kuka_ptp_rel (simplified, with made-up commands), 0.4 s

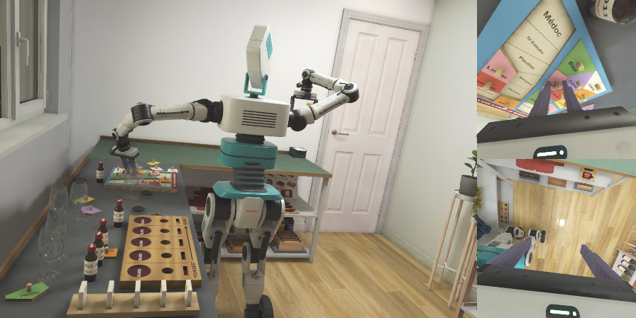R joints 17 124 12 115 -47 101 -152, 282 -373 423, 0 0 -100, 0 -100 0, 128. L joints 100 114 -126 94 -69 50 -67, 286 564 41, 37 -26 -89, 56 83 -1, 31. Torso joints 375. Base. Camera -1669 540 614, 94 -27 -22, -25 -96 13

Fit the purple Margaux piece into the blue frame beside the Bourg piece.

L: PTP_REL {A1 -0.84, A2 -0.36, A3 1.43, A4 0.45, A5 -0.89, A6 0.97, A7 1.06}
